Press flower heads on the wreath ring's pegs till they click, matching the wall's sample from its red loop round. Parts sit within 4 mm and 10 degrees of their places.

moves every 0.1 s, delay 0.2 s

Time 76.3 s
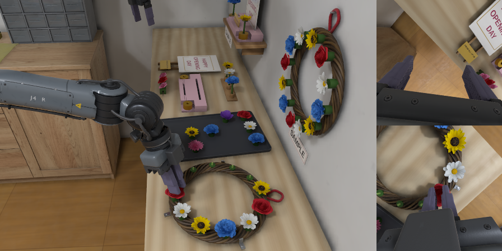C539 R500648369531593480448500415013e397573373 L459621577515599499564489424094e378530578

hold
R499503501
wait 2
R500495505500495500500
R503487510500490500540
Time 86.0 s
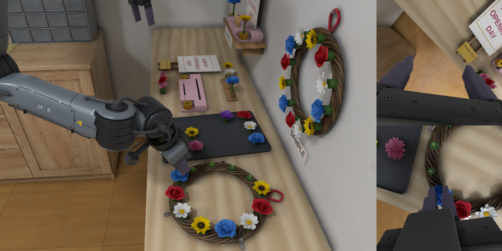C539 R503647385529593521560500420013e405577383 L459621577515599499564489424094e378530578

Re501501504
hold
hold
R499495507500503501500
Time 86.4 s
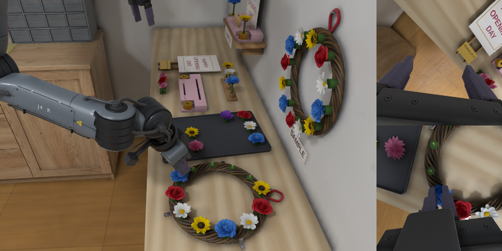C539 R503647385529593521560499420013e405577384 L459621577515599499564489424094e378530578

R501486516500506501538e495498507
R506485532500508500500e491496505
R508490544500510500500e490496498
R508495552501510500500
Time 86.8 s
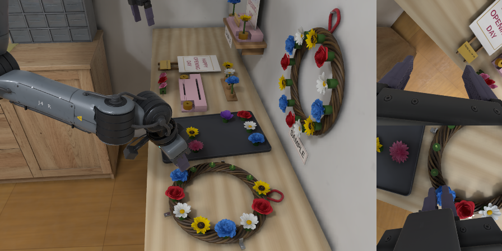C539 R503644391530594519554500416013e402577386 L459621577515599499564489424094e378530578

R508498553500510500500
R508500552500510500500
R507502551500510500500
R506505547500511500500
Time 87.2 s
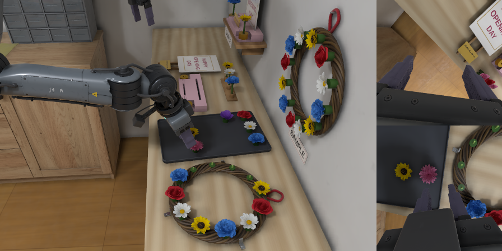C539 R507642413532594515541500409049e406577377 L459621577515599499564489424094e378530578

R505510538500510500500
R503514523500507500500
R501514510500505500500
R500508503
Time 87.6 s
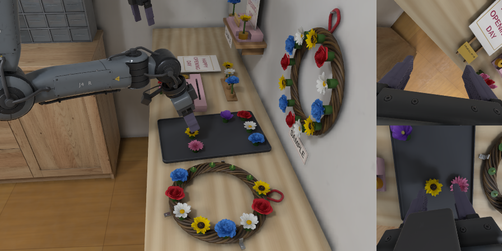C539 R510645432534594510527500404051e420580375 L459621577515599499564489424094e378530578

R500502501
hold
hold
R499511501
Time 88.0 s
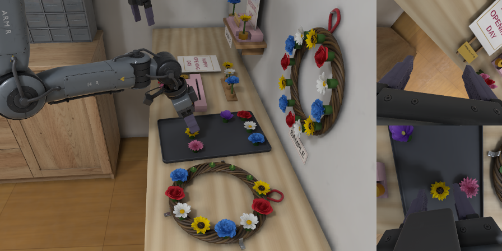C539 R510648433534594508524500403051e421581376 L459621577515599499564489424094e378530578

R499521502
R499520501
R500514500500500500495
R500508499
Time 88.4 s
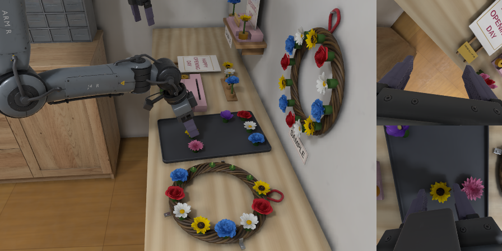C539 R509655434534594508524500403051e421581378 L459621577515599499564489424094e378530578

R500503500
hold
R500500500500500500495
hold
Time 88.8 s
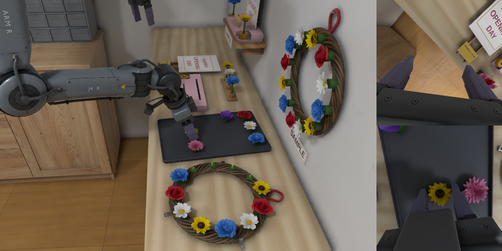C539 R510657434534594508524500403046e421581379 L459621577515599499564489424094e378530578

R500500500500500500495
hold
R500500500500500500495
hold
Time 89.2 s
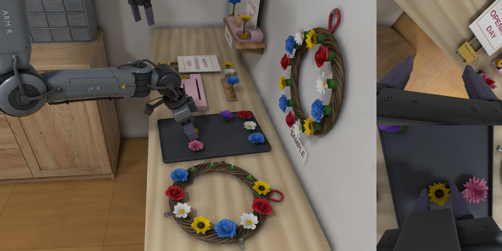C539 R510657434534594508524500403040e421581379 L459621577515599499564489424094e378530578

R500500500500500500495
hold
R500498500500500500496
R500487500500501500500
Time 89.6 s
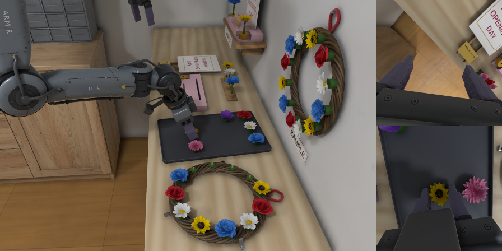C539 R510657434534594508524500403036e421581379 L459621577515599499564489424094e378530578

R500474497500502500496
R501466486500502500505
R501465473500502500500
R501475460500502500505
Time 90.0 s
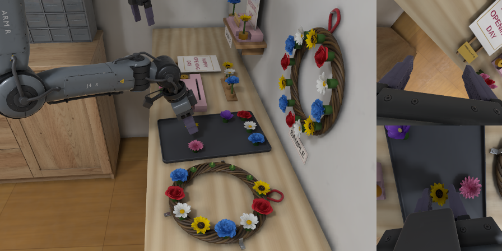C539 R510647431534594508522500402032e419580375 L459621577515599499564489424094e378530578

R501488452500502500500
R501497448500503500506
R501503448500503499500
R501510454500503499500
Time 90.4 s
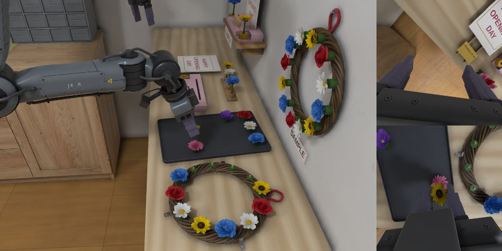C539 R510640411534594507519501402030e407578375 L459621577515599499564489424094e378530578

R500516464
R501518479499502500500
R501516492
R500509499
